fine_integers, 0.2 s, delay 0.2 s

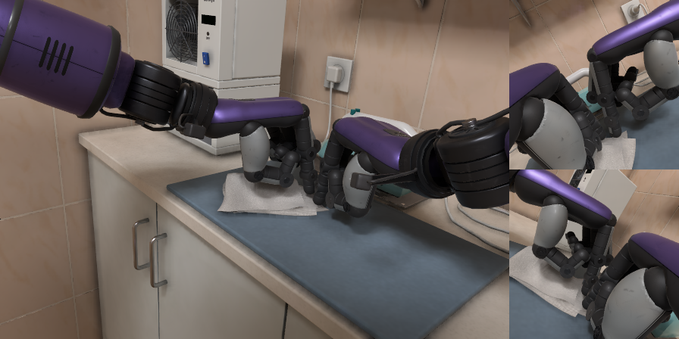R 891 -349 877, 44 29 -85, 84 22 50, 0, tips 37 77 141, 31 84 218, 11 76 130, -17 70 116, -39 68 105. L 921 -316 886, 13 -52 -85, -52 69 -50, 0, tips 37 -77 140, 30 -84 218, 10 -76 130, -18 -70 115, -39 -68 104. Camera 169 -255 1204, 93 5 -37, 8 -99 7
89085,-34895,87695,16900,22997,7575,0,3695,7677,14051,3053,8420,21814,1083,7605,13023,-1746,7027,11593,-3875,6821,10458,92063,-31604,88648,8757,-28649,8629,0,3666,-7737,14025,3006,-8376,21795,1047,-7577,12975,-1792,-6990,11534,-3920,-6760,10427

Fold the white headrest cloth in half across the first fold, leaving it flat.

89065,-34894,87547,16885,23001,7564,0,3692,7683,14047,3052,8417,21836,1032,7610,13021,-1751,7082,11609,-3873,6829,10458,91948,-31552,88321,8756,-28647,8629,0,3704,-7755,14076,2993,-8358,21809,1045,-7578,12966,-1791,-6992,11524,-3913,-6762,10417
